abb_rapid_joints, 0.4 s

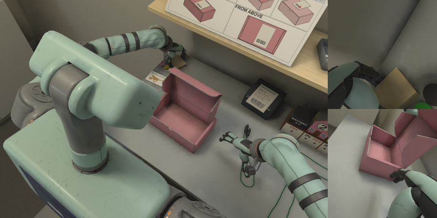R joints 42 84 -40 128 113 -63 9, 373 -220 886, -21 1 -98, 50 86 -10, 81, tips 13 -31 89, 18 110 90, 3 110 91. L joints 67 43 -55 62 78 -55 27, 685 212 812, 0 0 -100, -94 34 0, 54, tips 13 -6 104, 18 -72 105, 3 -73 105. Torso joints 208. Base. Camera -15 -226 1653, 45 32 -83, 59 -81 0
T_ROB_R: MoveAbsJ [41.8,84.3,-40.2,128.3,113.1,-63.0,9.2], vmax, fine, tool0;
T_ROB_R: g_MoveTo 80.6;
T_ROB_R: Set_thumb [13.1,-31.4,88.6];
T_ROB_R: Set_index [17.8,109.8,89.7];
T_ROB_R: Set_middle [3.4,110.3,90.6];
T_ROB_L: MoveAbsJ [67.5,43.4,-55.0,62.3,78.1,-55.4,26.9], vmax, fine, tool0;
T_ROB_L: g_MoveTo 53.6;
T_ROB_L: Set_thumb [12.8,-5.9,104.4];
T_ROB_L: Set_index [17.7,-71.6,105.3];
T_ROB_L: Set_middle [3.2,-72.6,105.4];
Set_torso [207.8];
Set_base [0.0,0.0,0.0];

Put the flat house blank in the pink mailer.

T_ROB_R: Set_thumb [13.6,-31.4,89.3];
T_ROB_R: Set_index [18.0,110.4,90.0];
T_ROB_R: Set_middle [3.3,110.3,90.5];
T_ROB_L: MoveAbsJ [67.8,43.9,-54.8,63.0,78.6,-56.4,27.4], vmax, fine, tool0;
T_ROB_L: g_MoveTo 36.3;
T_ROB_L: Set_thumb [13.8,-28.0,102.0];
T_ROB_L: Set_index [17.8,-57.7,104.4];
T_ROB_L: Set_middle [3.1,-66.2,104.4];
Set_base [0.1,0.0,0.0];
